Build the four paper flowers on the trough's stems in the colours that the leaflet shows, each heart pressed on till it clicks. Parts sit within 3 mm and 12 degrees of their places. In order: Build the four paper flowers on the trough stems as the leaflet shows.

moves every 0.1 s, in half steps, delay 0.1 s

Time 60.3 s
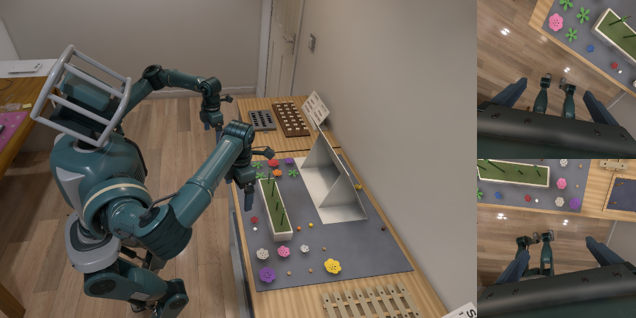C540 R501667405499600500544500410110e464622340 L475685502499600500545500411110e416642546

hold
B504500495
B516499484
B531497468
B545495453
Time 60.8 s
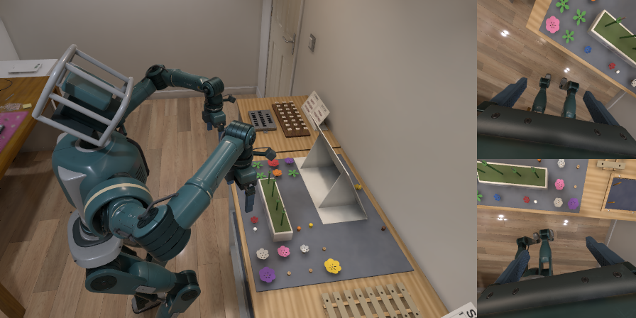C540 R502666403500600500542500409110e465622340 L480684500500600500542500409110e420642547

B555494442
B560494437
B560494437
B555494442
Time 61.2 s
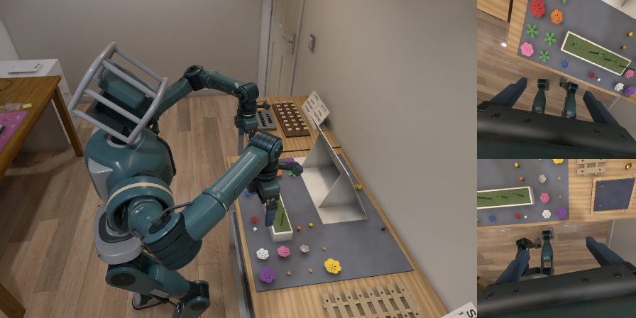C540 R516667393499600500528500404110e469622335 L508685492499600500528500404110e457641546

B545495451
B532496465
B517498481
hold
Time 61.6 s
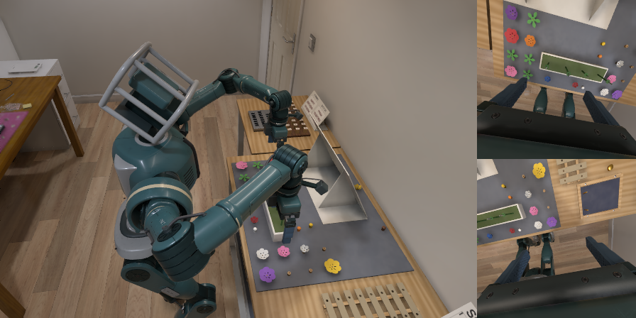C540 R529667380499600500513500401110e473622330 L536685479499600500514500401110e492642541

hold
hold
hold
hold
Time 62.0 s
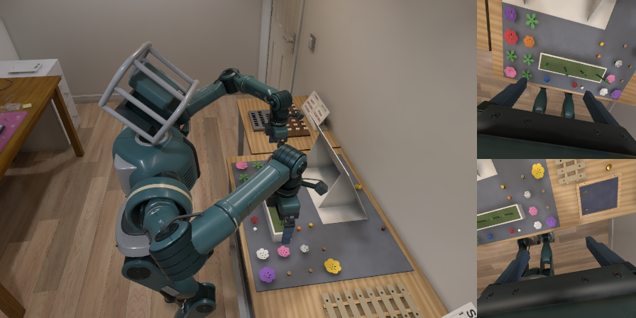C540 R528667380499600500513500401110e473622330 L536685479499600500513500401110e494642540

hold
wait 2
R501500498
R501500494500504500500
R499498487501506498500
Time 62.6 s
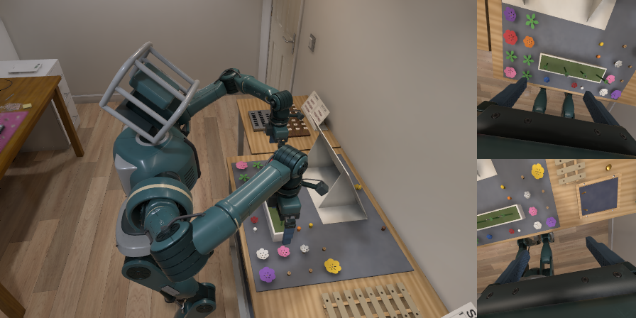C540 R529667379499600500513500401110e473622330 L536685479499600500513500401110e494642540

R498498479503510499500e483506488
R496500474503512497500e477506488
R499500469503514497500e474508484
R497500463505518498500e473512481
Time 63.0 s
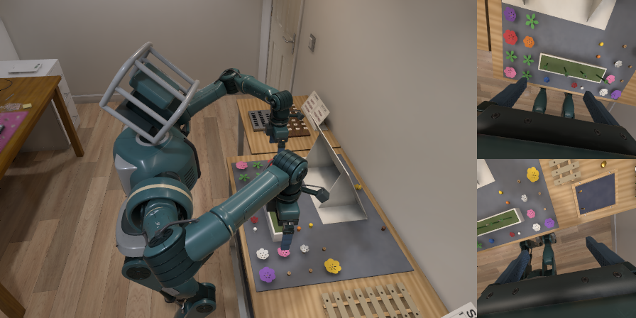C540 R528667375501600502505502400110e470624328 L536685479499600500513500401110e494642540

R496500459506520496500e470518478
R495504458508522497500e469522477
R493508457510524498500e469526477
R491510457512524499500e467530476
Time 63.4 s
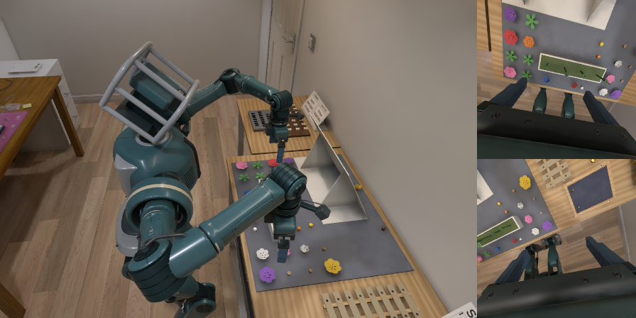C540 R527667366503600507490507401110e464627324 L536685479499600500513500401110e494642540

R491514457512524499500e469536475
R492520459513524499500e471540476
R494524464514524502500e475542478
R493528471516522503500e479550478
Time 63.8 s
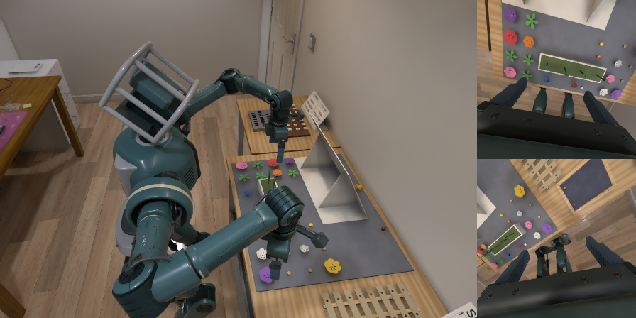C540 R526670359506599514475515404110e457635318 L536685479499600500513500401110e494641540

R495532478516520503500e486558478
R499536488516518503500e488556482
R501538498517516506500e499554487
R506540507517512506500e508560488
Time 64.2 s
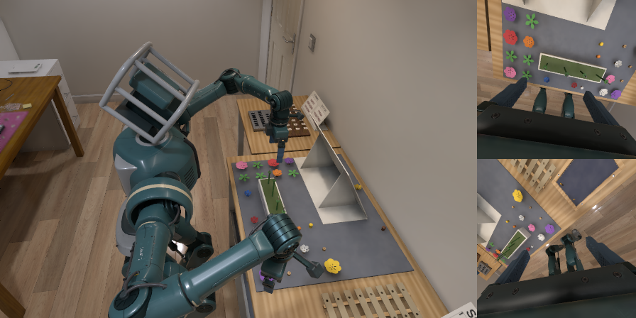C540 R525677354507596525461526412110e454646314 L536685479499600500513500401110e494642540

R508540517517508506500e517558492
R512538527516506507500e522554495
R515536535514504508500e534550498
R519532541510500507500
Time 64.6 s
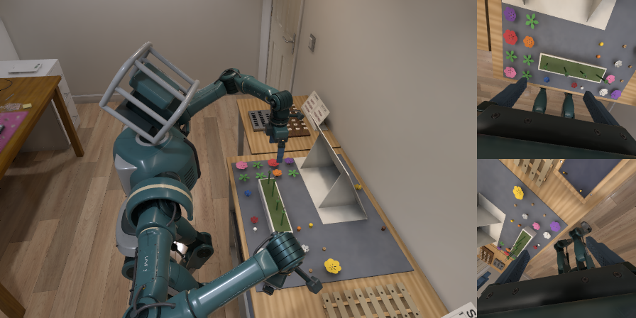C540 R526685357505593537454535419110e457658312 L536685479499600500513500401110e494642540

R521530547507498508500e547542508 Le498500499
R521528551503496508500e552534510
R523522556499494506500e558522517 Le500500500
R521522556495492506500e558516517
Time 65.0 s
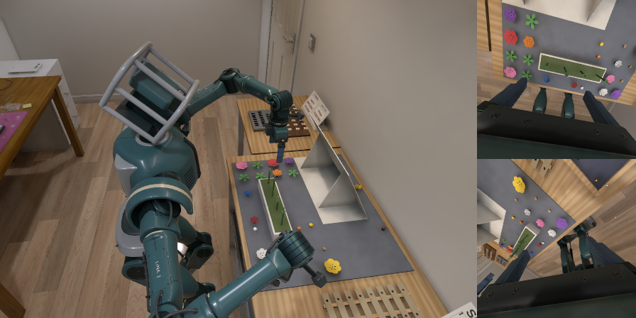C540 R530691367500591542452537420110e466667313 L536685479499600500513500401110e494641540

R520516553493492506500e557504519
R519514550489492504500e556494523 Le500500500
R519508546487492501500e553488524
R517506540485494500500e548482524 Le500500500
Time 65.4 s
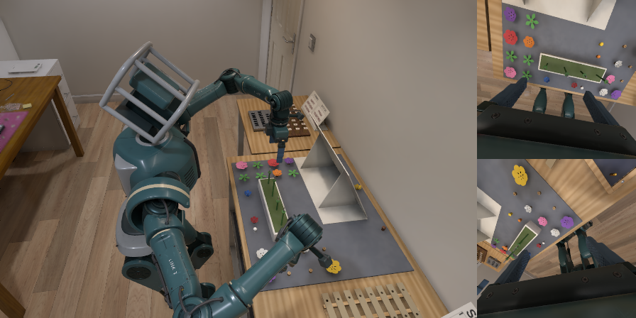C540 R535695379493593536456529415110e479668318 L536685479499600500513500401110e494641540

R517504536483494499500e544474524 Le500502500
R515500531481494498500e540472524
R515496526481496498500e535466524
R513496519482498496500e528468521
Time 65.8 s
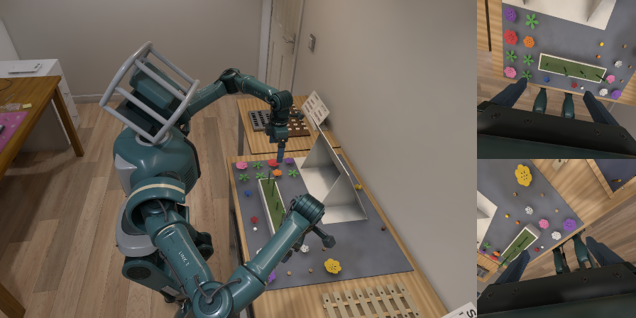C540 R538696386492597523460518410110e489663323 L536685479499600500513500401110e494641540

R513496515481498494500e525468522
R510494511483498494500e521468521
R510492507483500494500e518468519
R509492504485500495500e514470517
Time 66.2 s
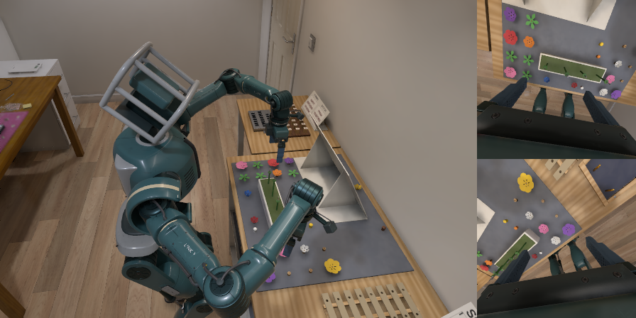C540 R541695389496599510462508408110e494657328 L536685479499600500513500401110e494642540

R508494501488500497500e509476513
R506494501490500498500e507482510
R504496500493500497500
R503498499495500498500
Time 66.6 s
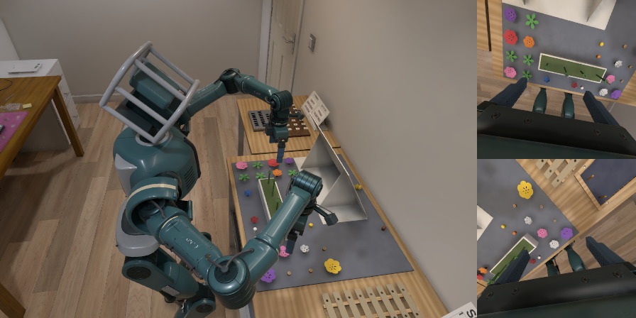C540 R543693390498600501462500407110e497651331 L536685479499600500513500401110e494641540

hold
hold
L493508506500500500460
L486520516500500500460
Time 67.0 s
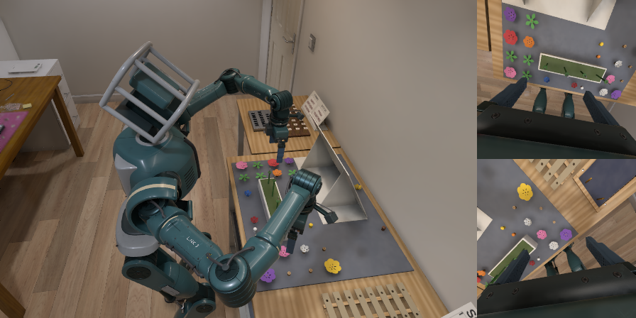C540 R543693389499600500462499408110e497651332 L536685479499600500513500401110e494641540

L474542528500500500460
L466562537500500500460
L461576544
L458580545
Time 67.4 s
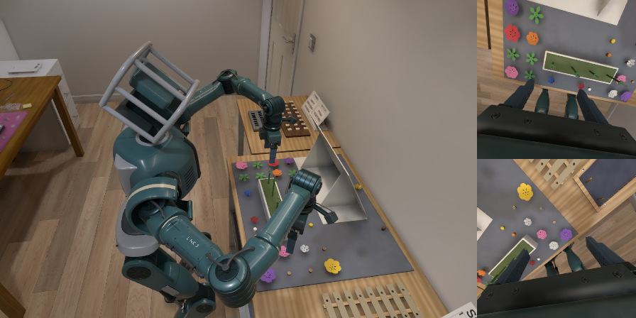C540 R543693389499600500462499408110e497651332 L530695485499600500513500401078e491646547

L458582545
L458582545
L458582545e457534547
L459582543
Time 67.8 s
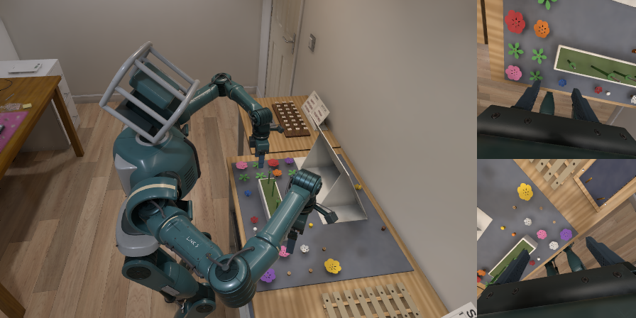C540 R543693389499600500462499408110e497651331 L523710494500600500513500401061e483655558

L461582544
L461582542
L462580540
L467574534
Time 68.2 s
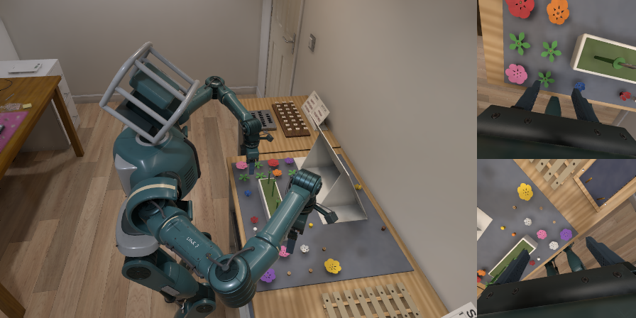C540 R543693389499600500462499408110e497651332 L513729504499600500513500401061e474662566

L479556523
L488536512
L496520505
L499512502
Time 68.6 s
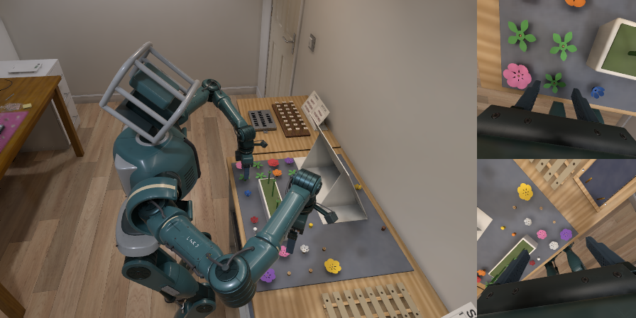C540 R543693389499600500462499408110e497651332 L509740508499600500513500401061e469668570

L500506500
hold
hold
L500500500
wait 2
L500514500
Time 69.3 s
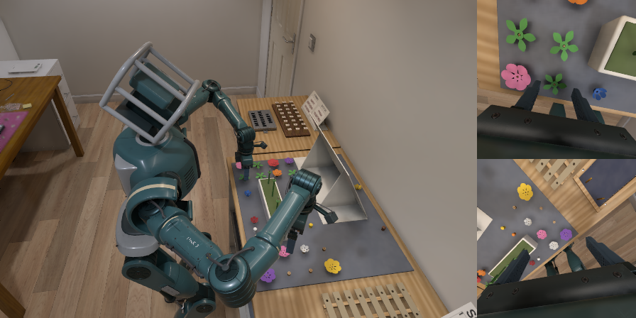C540 R543693389499600500462499408110e497651332 L509741508499600500513500401061e469668570

L497528501
L497532501e503506499
L498524499
R500500500 L500516500
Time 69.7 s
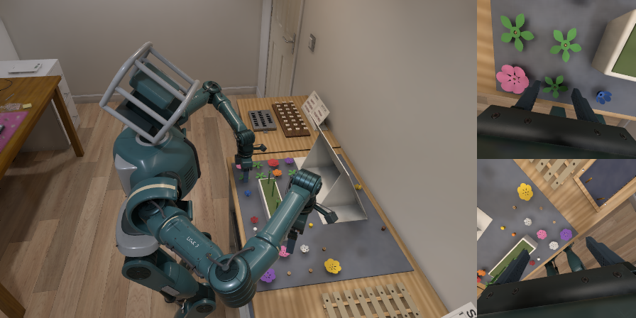C540 R543693389499600500462499408110e497651332 L509745508499600500513500401061e470670569

L500510500
hold
hold
L500500500500500500484
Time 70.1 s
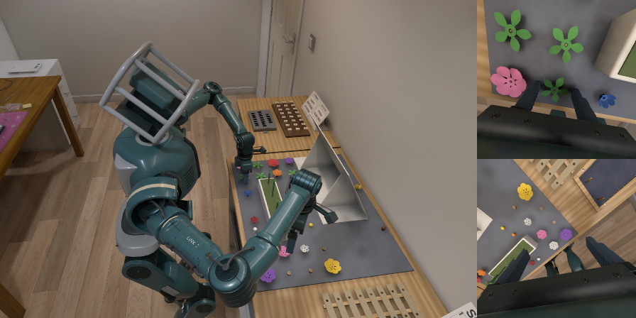C540 R543693389499600500462499408110e497651332 L509748508499600500513500401061e470670569

hold
hold
hold
hold
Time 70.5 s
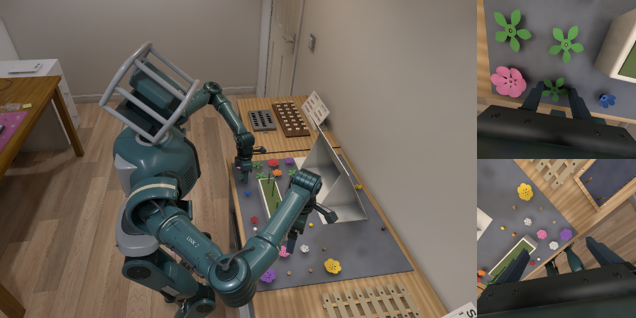C540 R543693389499600500462499408110e497651332 L509748508499600500513500401048e470670569

hold
L500484500
L501464498
L504434495
L507414490
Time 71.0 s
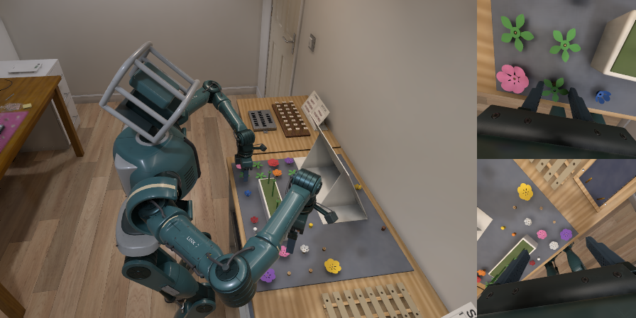C540 R543693389499600500462499408110e497651332 L509744508499600500513500401048e469669569

L516402479
L523400469
L533406456e542452471
Re499494502 L540416446
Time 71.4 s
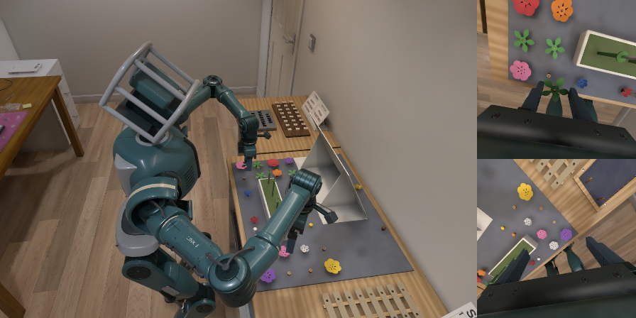C540 R543693389499600500462499408110e497651332 L512725504500600500513500401048e472662568

L549428434
L554438428
L558454421
L562466416
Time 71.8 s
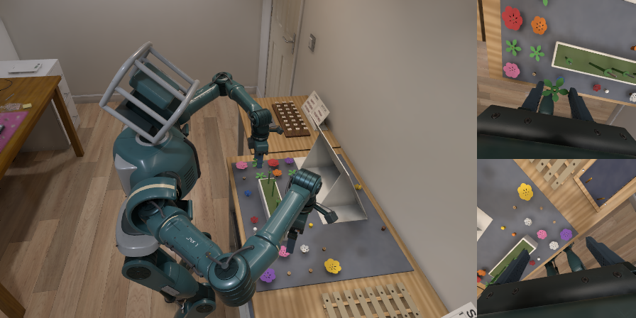C540 R543693389499600500462499408110e497650332 L523708489499600500513500401048e485653557

L562478416
L559490423
L543502443
L526510466
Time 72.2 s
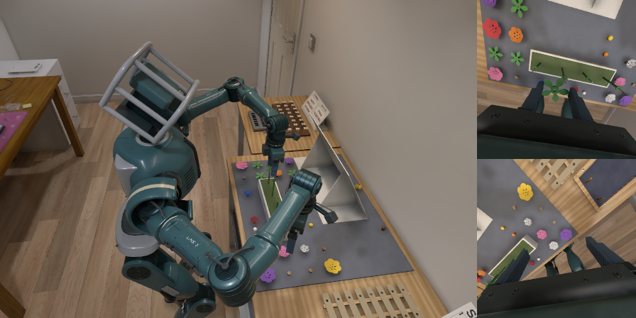C540 R543693389499600500462499408110e497650332 L535704472498600500513500401048e497650540

L512512488
L503512497
hold
L500504500
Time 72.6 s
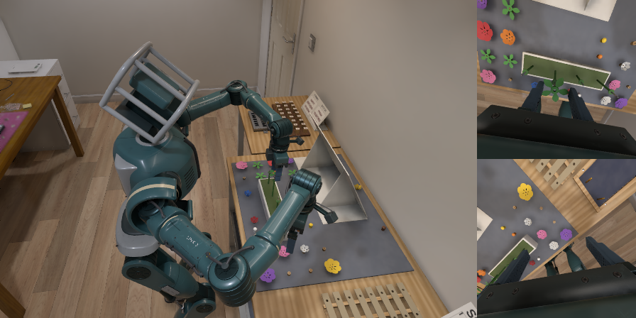C540 R543693389499600500462499407110e497650332 L537706469499600500513500401048e500652535

hold
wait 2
L499504502
L499508502500498500500
L500510500
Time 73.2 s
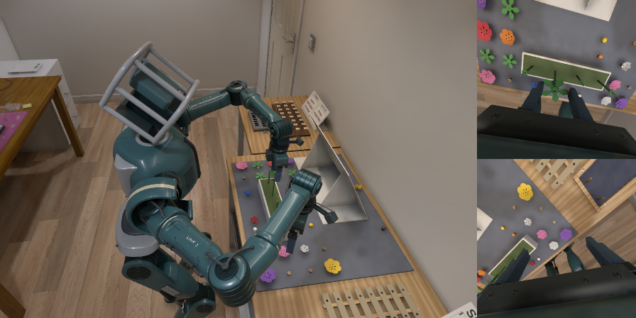C540 R543693389499600500462499408110e497650332 L537707469499600500513500401048e500652535

L500510500
L500510500
L500510500
L500512500
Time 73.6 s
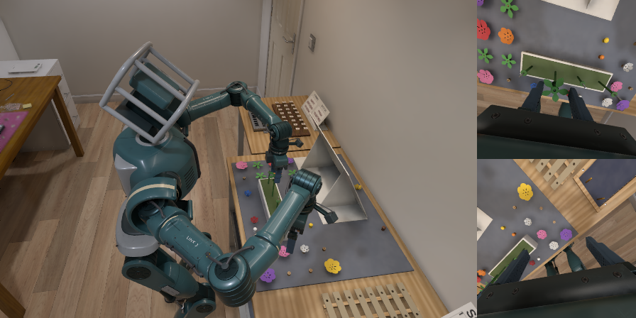C540 R543693389499600500462499408110e497650332 L537709469499600500514500401048e500653535

L500512500
L500510500
L500510500
L500510500
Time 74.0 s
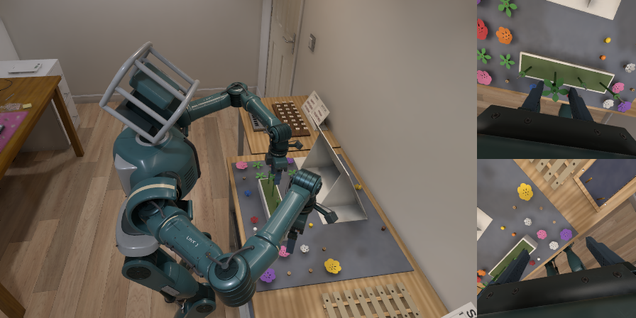C540 R543693389499600500462499408110e497650332 L537711469499600500514500401048e500654535

L500512500
L500510500
L500510500
L500508500
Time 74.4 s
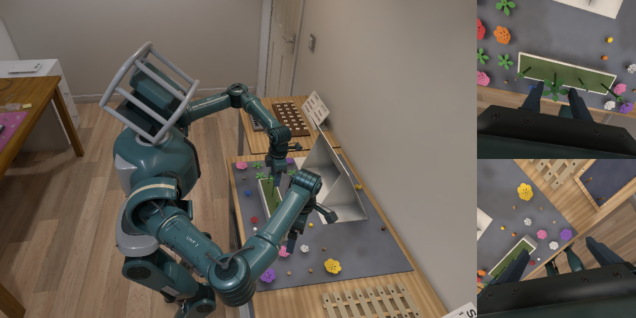C540 R543693389499600500462499408110e497650332 L537713469499600500514500401048e500655535

hold
hold
L500502500500500500508
hold
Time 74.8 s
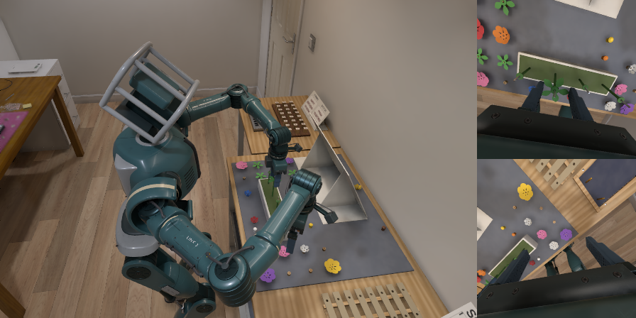C540 R543693389499600500462499408110e497650332 L537714469499600500514500401048e500656535

hold
hold
L500498500
L500486500
L499472502e494478504
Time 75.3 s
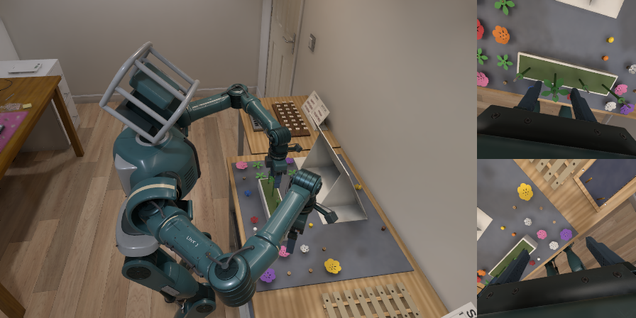C540 R543693389499600500462499408110e497650332 L537714469499600500514500401056e500656535

L498456514500496500500
L494448532500490500505
L488456560500482500500
L482472584500476500500
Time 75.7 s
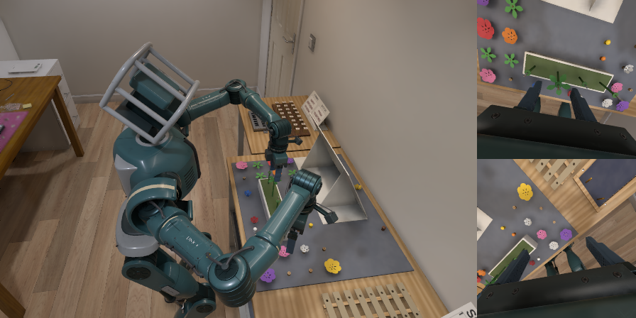C540 R543693389499600500462499408110e497650332 L536706472499600500517500402057e498651538

L480492598500472500500
L480508598500472500500
L480522598500472500500
L479530596500472500500
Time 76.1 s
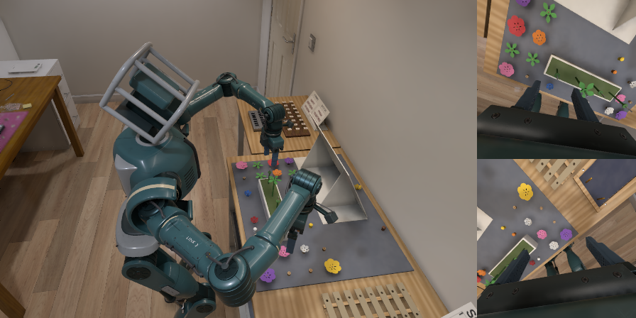C540 R543693389499600500462499408110e497650332 L533703489500600500533500406061e488651552

L480538594499472502500e440516556
L481544590501474503500
L483552587502476501500
L483560582500478500500
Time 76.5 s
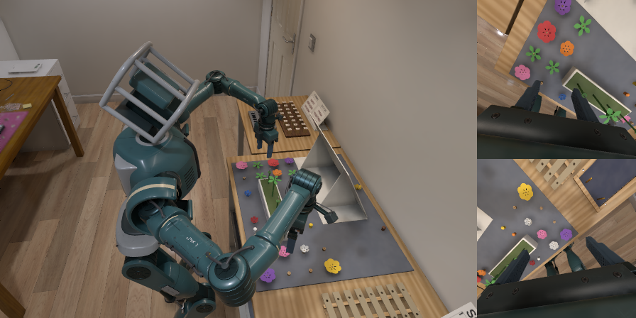C540 R543693389499600500462499408110e497650332 L529711511499600499553500415061e475655565

L484568574500480500500
L486576566500482500500
L490584551502484501500
L493584536502488501500
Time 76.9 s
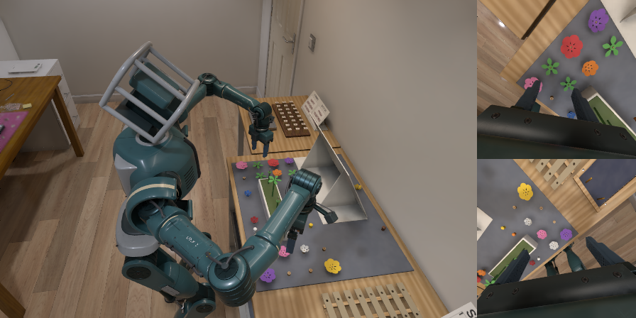C540 R543693389499600500462499408110e497650332 L526723525500600499564500423061e465662572

L496566518
L499544508
L502524501
L500514500
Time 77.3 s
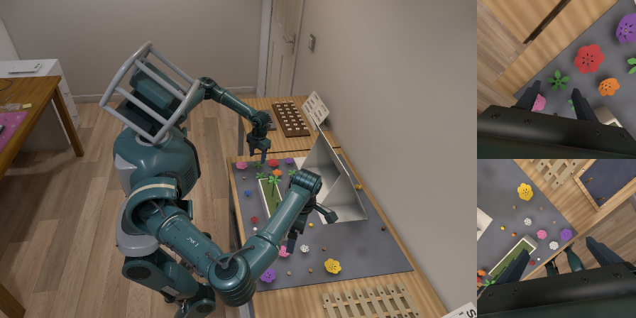C540 R543693389499600500462499408110e497650332 L524738532499600500569500428061e464667572

L500508500
hold
hold
hold
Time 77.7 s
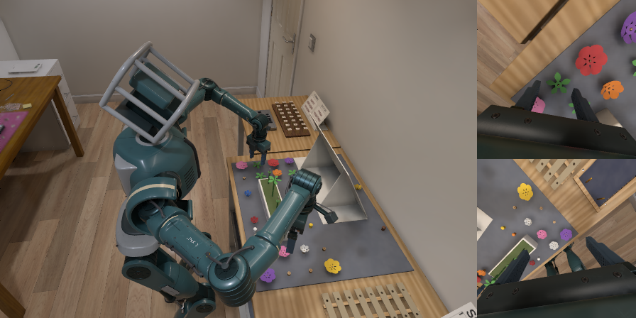C540 R543693389499600500462499408110e497650332 L525741532499600500569500428061e464667572

hold
L500514500
L500528500
L500532500e505504498
L500526500
L500514500
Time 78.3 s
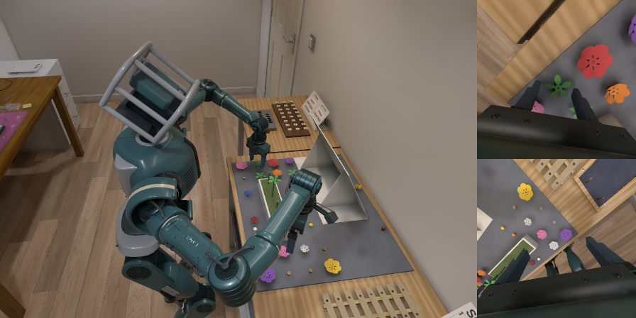C540 R543693389499600500462499408110e497650332 L524746532499600500569500428061e465669572

L500508500
hold
hold
L500500500498500499485
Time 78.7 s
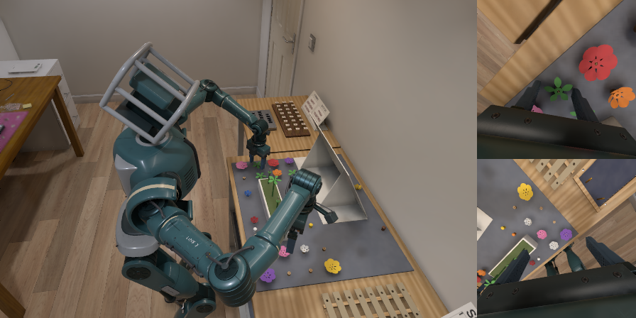C540 R543693389499600500462499408110e497650332 L525748532499600500569500428061e465669572

hold
hold
hold
hold
